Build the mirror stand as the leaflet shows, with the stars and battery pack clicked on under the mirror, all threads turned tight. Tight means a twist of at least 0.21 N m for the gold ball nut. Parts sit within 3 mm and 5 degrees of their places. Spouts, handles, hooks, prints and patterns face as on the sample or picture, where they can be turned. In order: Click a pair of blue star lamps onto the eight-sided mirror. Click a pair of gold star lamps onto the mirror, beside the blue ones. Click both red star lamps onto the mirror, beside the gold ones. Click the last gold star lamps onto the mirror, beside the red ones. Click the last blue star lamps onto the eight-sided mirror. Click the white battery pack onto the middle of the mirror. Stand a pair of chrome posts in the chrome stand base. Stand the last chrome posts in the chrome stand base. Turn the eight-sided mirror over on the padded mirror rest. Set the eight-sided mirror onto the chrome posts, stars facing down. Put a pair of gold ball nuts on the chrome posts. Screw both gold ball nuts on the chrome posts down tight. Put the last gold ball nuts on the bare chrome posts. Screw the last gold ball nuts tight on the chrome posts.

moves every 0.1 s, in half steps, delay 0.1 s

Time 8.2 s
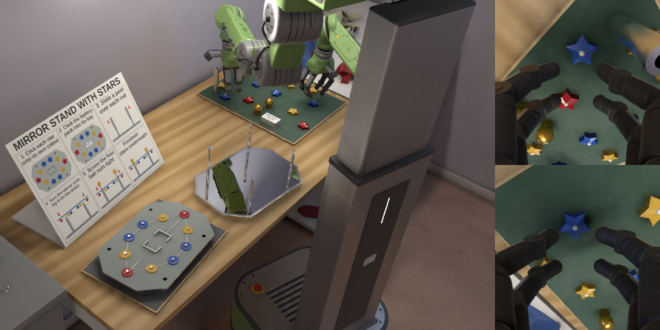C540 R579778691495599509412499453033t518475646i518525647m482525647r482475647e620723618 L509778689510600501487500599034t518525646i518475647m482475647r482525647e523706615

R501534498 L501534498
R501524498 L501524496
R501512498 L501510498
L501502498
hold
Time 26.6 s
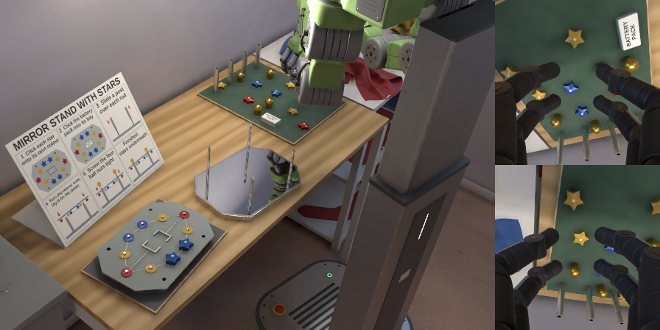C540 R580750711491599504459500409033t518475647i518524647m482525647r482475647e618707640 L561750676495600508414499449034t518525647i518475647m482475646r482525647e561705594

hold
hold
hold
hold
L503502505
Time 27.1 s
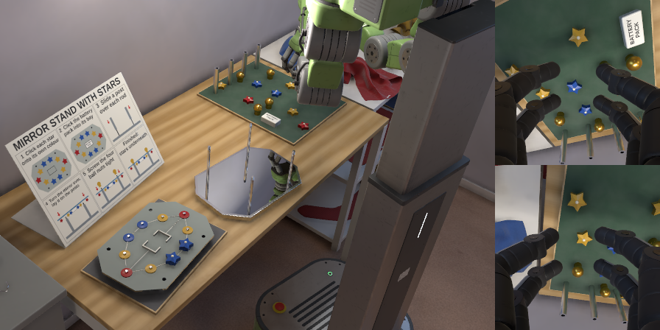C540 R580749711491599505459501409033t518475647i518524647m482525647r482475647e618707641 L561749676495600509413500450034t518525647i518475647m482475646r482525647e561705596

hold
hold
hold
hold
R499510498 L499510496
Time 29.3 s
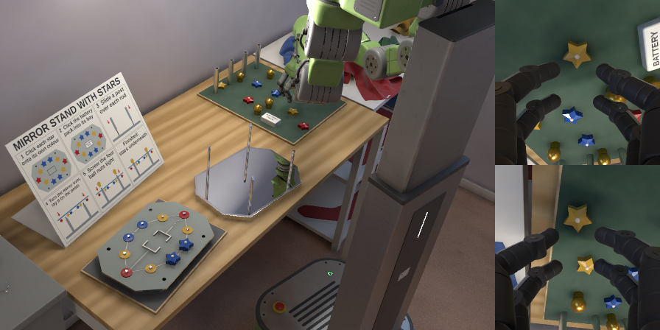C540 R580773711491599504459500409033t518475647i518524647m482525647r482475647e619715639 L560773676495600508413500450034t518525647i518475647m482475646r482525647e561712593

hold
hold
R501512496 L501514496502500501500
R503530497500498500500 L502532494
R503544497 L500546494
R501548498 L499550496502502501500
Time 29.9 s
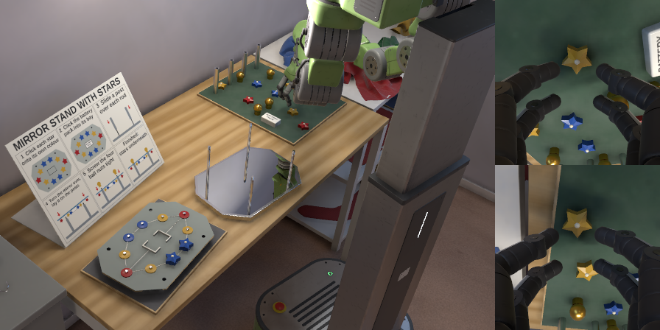C540 R580777711491600504459500409033t518475647i518524647m482525647r482475647e619716639 L560777676495599509413500450034t518525647i518475647m482475646r482525647e561713593

R501544498 L501544496
R501534498 L501534496
R501516496 L501516498
L499504498
hold
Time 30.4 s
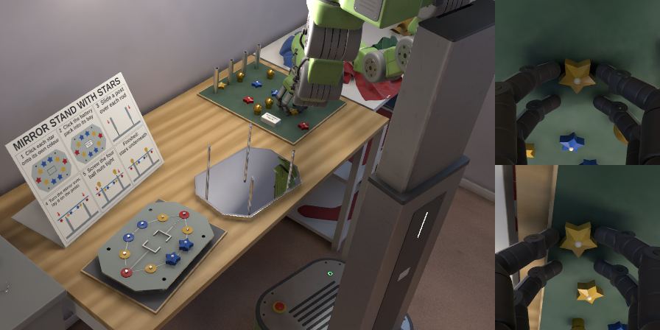C540 R580786711491600504459500409033t518475647i518524647m482525647r482475647e619718639 L561786676495599509413500451034t518525647i518476646m482475646r482525647e561714593

R499498498t500503500i500497500m500497500r500503500 Lt500497500i500502500m500502500r500497500
Rt500508500i500491500m500492500r500508500 Lt500491500i500508500m500508500r500492500
Rt500512500i500488500m500488500r500512500 Lt500488500i500512500m500512500r500488500
Rt500503499i500495499m500495499r500505499 Lt500495500i500512500m500511500r500489500
R501500498t500512495i500481492m500482493r500518493 L499502496t500494500i500506500m500505500r500495500
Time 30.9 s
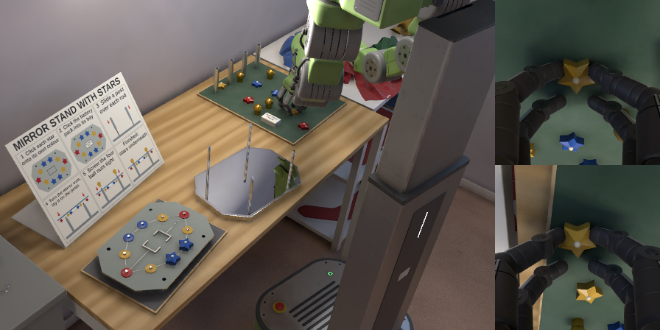C540 R580786711491600504459500409019t518483647i518518647m482517647r482483647e619718639 L561786676495599509413500451021t518516647i518480647m482483647r482517647e561715593

Rt500522488i500466481m500470483r500530483 Lt500497499i500504498r500499499
Rt500530484i500459474m500463476r500537476 Lt500485494i500520492m500515493r500485493
Ri500461475m500472481r500527481 Lt500476487i500535481m500530482r500470482
Rt500530484i500460475m500472482r500528482 Lt501469482i500545472m500537474r500463475
Rt500529484 Lt501471483m500530479r500470479
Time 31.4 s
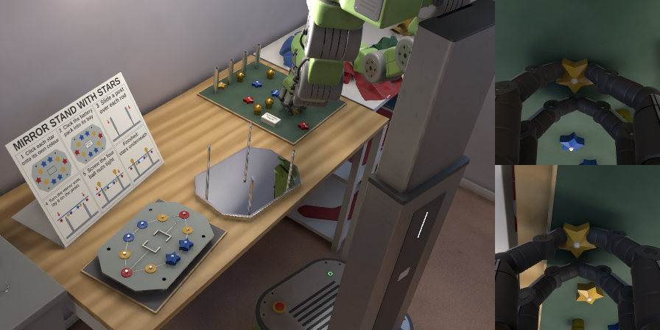C540 R580786711491600504459500409015t518484645i518516645m482505641r482495641e619718639 L561786676495599509413500450016t518513646i518481647m482495642r482505642e561715593

Li500545472r500470480
hold
hold
R499482498 L499484498
R497462495 L495466495
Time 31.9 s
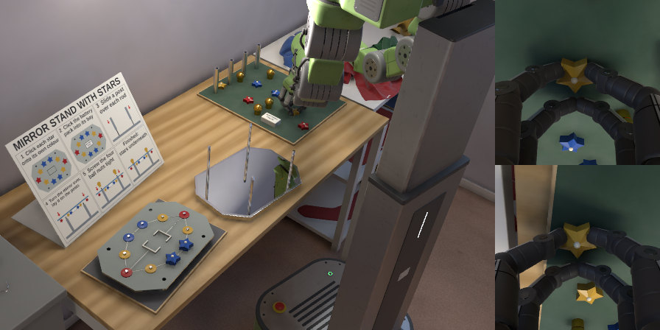C540 R580786711491600504459500409015t518484645i518516645m482505642r482495642e619718639 L561786675495599509413500450016t519513646i518481646m482495642r482504642e561715593

R485442481500502500500 L483446485500498500500
R469434464500504500500 L466440465
R447444439500508500500 L441450446500496500500
R427462419498510499500 L419470427500494500500
R419472411498510499500 L408482420498494499500
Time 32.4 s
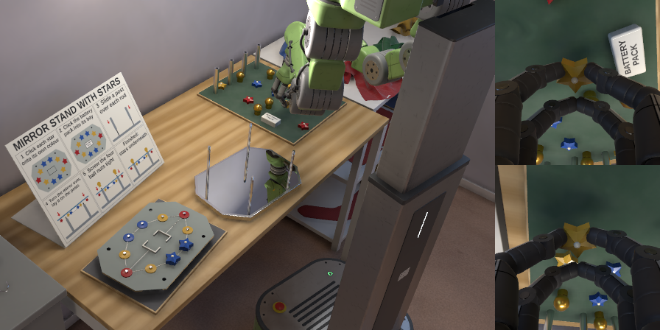C540 R572772702491599505455500410015t518484645i518516645m482505642r482495642e618717634 L551774667495599510414501449016t519513646i518481646m482495642r482504642e558717586

R417474412500510500500 L406484419498494499500
R419476413500512500500 L408484420498492501500
R419474413498512501500 L408486420498492501500
R419474413498510501500 L408486420499492502500
R419474413499510502500 L409484418499494502500
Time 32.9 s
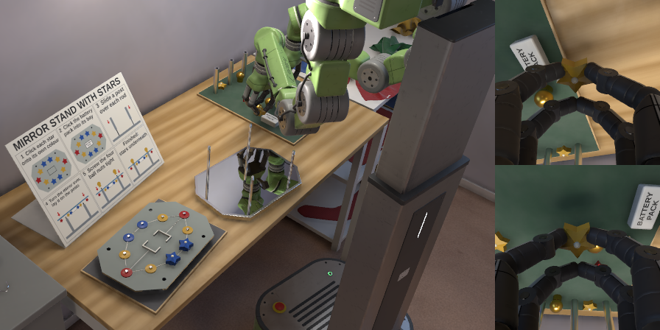C540 R550765679492600506446500416015t518484645i518516645m482505642r482495642e613718626 L527770646495599509418501443016t519513646i518481646m482495642r482504642e552721569

R419474411499510502500 L409484418498494501500
R419474411500510500500 L408484420498492501500
R419474413498510499500 L408486420498492501500t499472484i501545472
R421474413498512501500 L410486421498494499500i501545472
R421474413499512502500 L410484422499494502500i502545472
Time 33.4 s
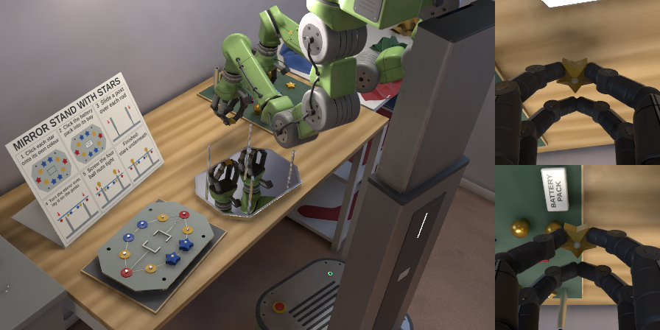C540 R528759655493600507438501421015t518484645i518516645m482505642r482495642e603715622 L503766625494599508421501438016t518513646i518481646m482495642r482504642e549722559

R421474413499510502500 L410484421499492502500i502545472
R421474413499510502500 L409484418498492501500i502545472
R422474416499510502500 L410484421498494501500i502545472
R423474418499510502500 L414484424498494501500i502545472
R430476424499510502500 L422486432499494502500i502545472
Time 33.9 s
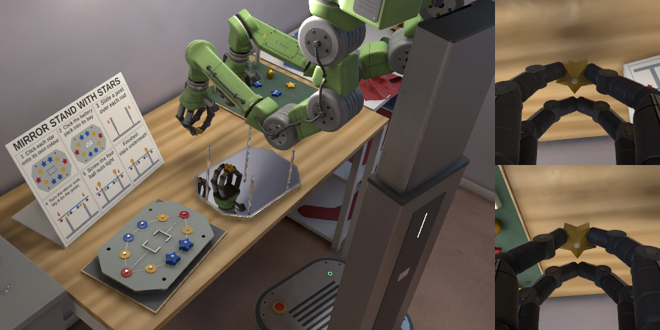C540 R506752632493599508430501428015t518484645i518516645m482505642r482495642e586708616 L479762604494599508425501434016t518513646i518481646m482495642r482504642e544720555

R450480442 L442488448499494502500i502545472
R471486465498504501500 L466492467i502545472
R488494484 L485494485i502545472
L499496496i502545472
Li502545472
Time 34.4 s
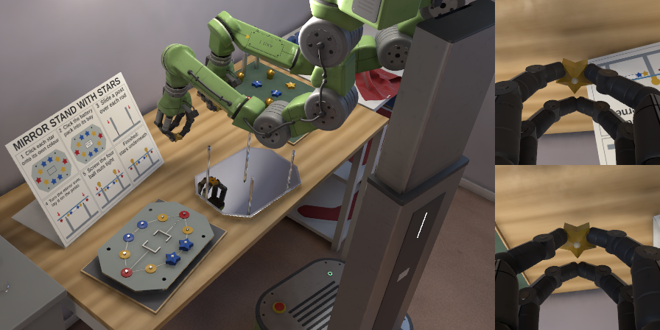C540 R495749620493600507427500432015t518484645i518516645m482505642r482495642e575702611 L467760594493599508427500432016t518513646i518481646m482495642r482504642e538718555

Li502545472
Li501545472
R502498499 Li501545472
R504498499 L504500501i501545472
R506498502 Li501545472
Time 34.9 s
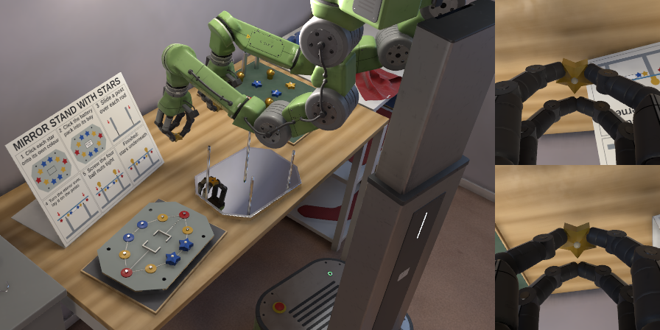C540 R495749620493600507427500432015t518484645i518516645m482505642r482495642e576702611 L467760594493599508427500432016t518513646i518481646m482495642r482504642e538718555

R506498502 Li501545472
Li501545472
Li501545472
Li501545472
Li501545472 B498502502
Li501545472 B492509508
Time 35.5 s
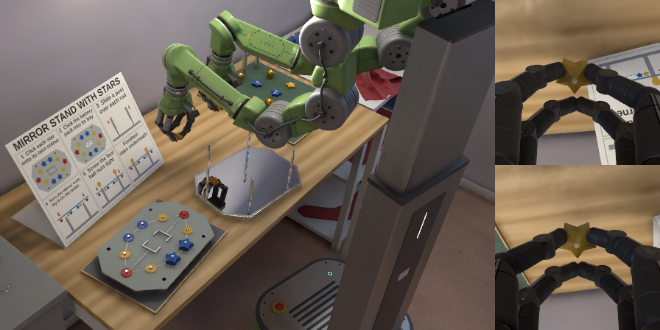C540 R496749621493600507427500432015t518484645i518516645m482505642r482495642e576702611 L467760594493599508427500432016t518513646i518481646m482495642r482504642e538718554

Li501545472 B484519517
Li501545472 B475528526
Li501545472 B467536534
Li501545472 B461542539
Li501545472 B459546542
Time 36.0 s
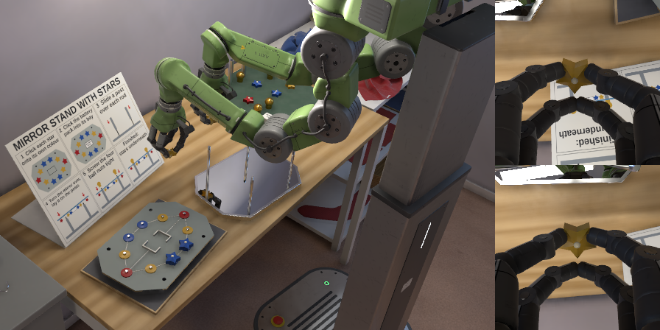C540 R490749598492600506432499426015t518484645i518516645m482505642r482495642e571702594 L464760570492600506432500426016t518513646i518481646m482495642r482504642e537718534

Li501545472 B457547544
Li501545472 B458545543
Li501545472 B460542541
Li501545472 B466537536
Li501545472 B472531529
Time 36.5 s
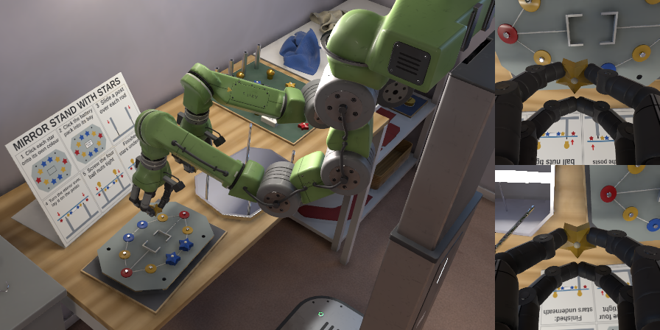C540 R483749545492600506445500417015t518484645i518516645m482505642r482495642e563702554 L461760512492599506445500417016t518513646i518481646m482495642r482504642e539718491

Li501545472 B479523521
Li501545472 B488514513
Li501545472
L502498509498500499500i501545472
Li501545472
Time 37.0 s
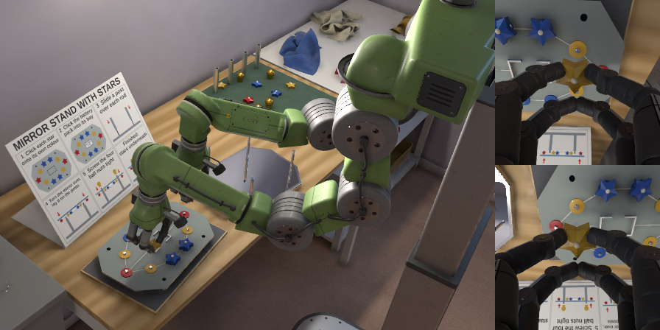C540 R483749521491599505451500413015t518484645i518516645m482505642r482495642e562702537 L464760487491599506451501413016t518513646i518481646m482495642r482504642e542718472

Li501545472
Li501545472
hold
hold
hold
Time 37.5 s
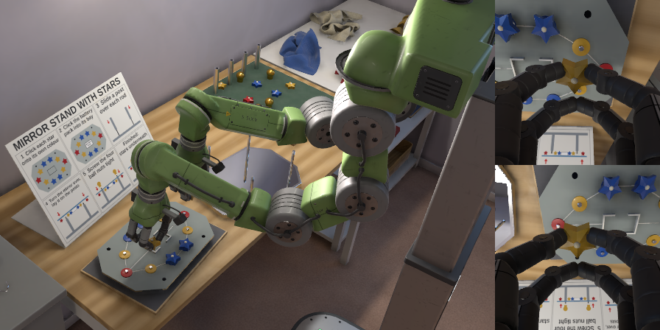C540 R483749522491600505451500413015t518484645i518516645m482505642r482495642e562702537 L463760489491600505451500413016t518513646i518481646m482495642r482504642e542718472

hold
hold
L501508498502500501500
L499516496504500501500
L497520495504500501500
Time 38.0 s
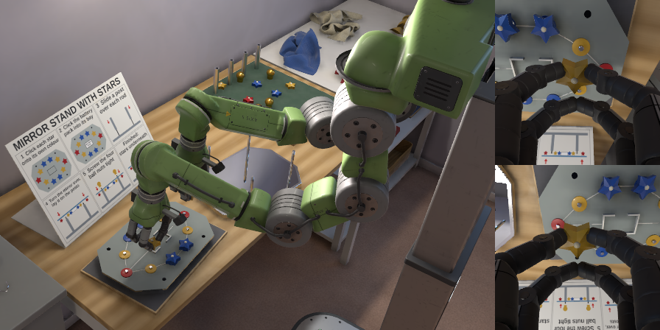C540 R483749523491600505451500413015t518484645i518516645m482505642r482495642e562702537 L463761489491599505451501413016t518513646i518481646m482495642r482504642e542718472

L497520495503500503500
hold
L502502501
hold
hold
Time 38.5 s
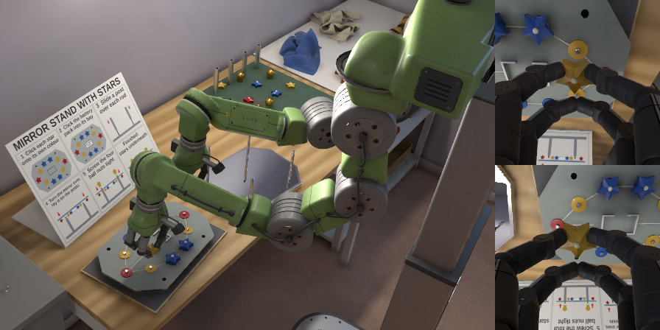C540 R483749522491600505451500413015t518484645i518516645m482505642r482495642e562702537 L462765488490599508451502413016t518513646i518481646m482495642r482504642e543720471

hold
hold
hold
L502498499
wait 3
L502514499
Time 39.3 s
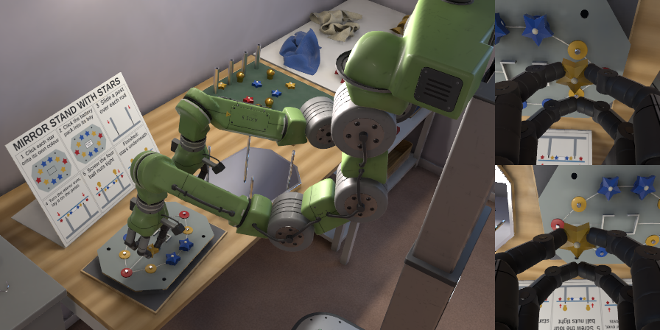C540 R483749522491600505451500413015t518484645i518516645m482505642r482495642e562702537 L462765488490599508451502413016t518513646i518481646m482495642r482504642e543720471

L502532499501502498500
L502546499
L502550499
L504540499
L504524501
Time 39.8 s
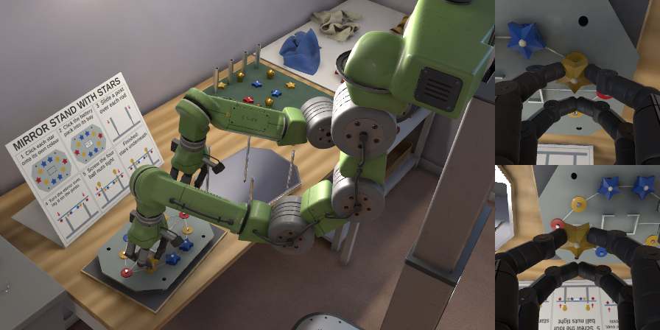C540 R483749522491600505451500413015t518484645i518516645m482505642r482495642e562702537 L462775487492599508450503414016t518513646i518481646m482495642r482504642e543722471

L504516501
L504512501
L502512501
L502514501
L504516499
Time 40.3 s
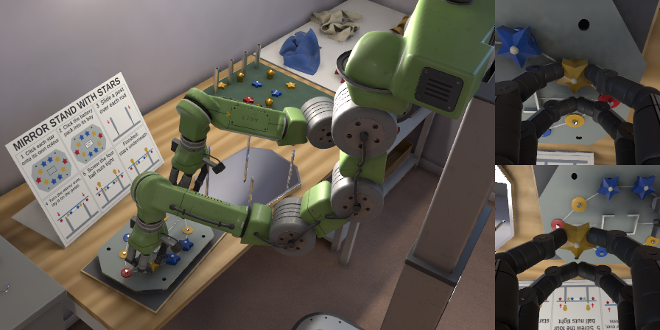C540 R483749522491599505451500413015t518484645i518516645m482505642r482495642e562702537 L462779487491599508450503413016t518513646i518481646m482495642r482504642e544723471

L504516499
hold
hold
L504504499t500485493i501525489m500516491r500484491
R500500500 L504492499t500501500i500501500m500501500r500499500
R501512498 L504482501i500499500m500499500r500501500
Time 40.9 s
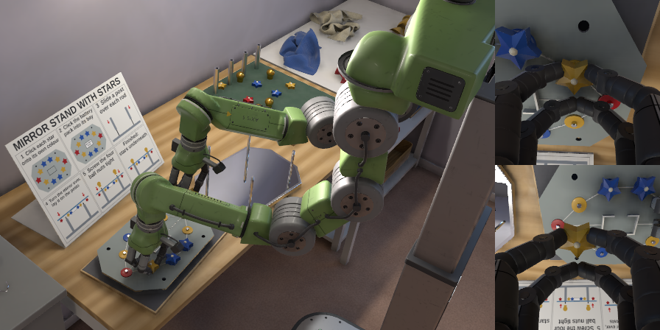C540 R483749522491600505451500413015t518484645i518516645m482505642r482495642e562702537 L462779487491599508450503413016t518513646i518481646m482494642r482505642e544723471

R502528499 L504470501t500501500i500499500m500499500r500501500
R502550499501500502500 L504448501t500501499i500499499m500499499r500501499
R503566497 L504436501t500505500i500496500m500493501r500508501
R501560496 L502446501t500510501i500493500m500486503r500515503
R501542498 L502466501500500500500t501509501i500495500m500486503r500515503
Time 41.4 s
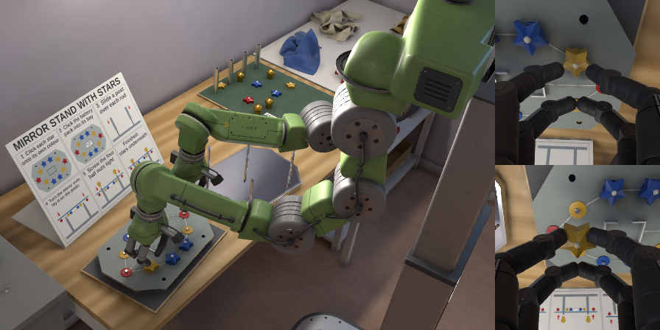C540 R482760522491599506450500413015t518484645i518516645m482505642r482495642e563705537 L463769487491599508450502414022t518516646i518479646m482491643r482508643e543721471

R501520498 L501482502i500498500m500489503r500511503
R502506501502500501500 Lr500506501
Li500501500m500496501
Lr500502500
R504500501
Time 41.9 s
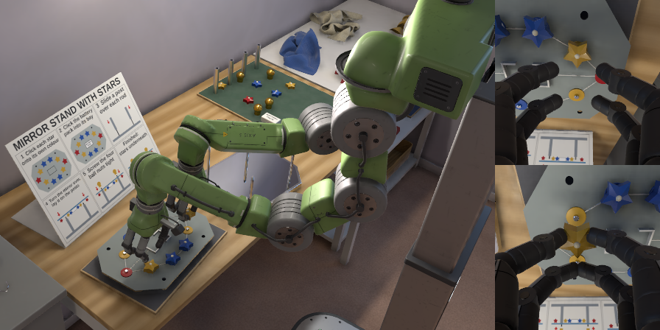C540 R482765521491599506450501413015t518484645i518516645m482505642r482495642e562706537 L462765488491599508450502414035t519525647i518474646m482476646r482524646e543720471

R504514501499500502500
R503532503
R503546503
R503548503
R504538501
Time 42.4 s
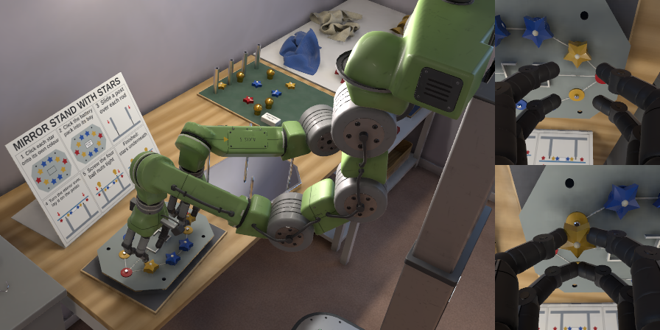C540 R482772522490599506450501413015t518484645i518516645m482505642r482495642e563708537 L462765488491599508450502414034t519525647i518475646m482475647r482524646e543720471

R504522501
R504516501i500460476
R504514501
R502512501
R504514501
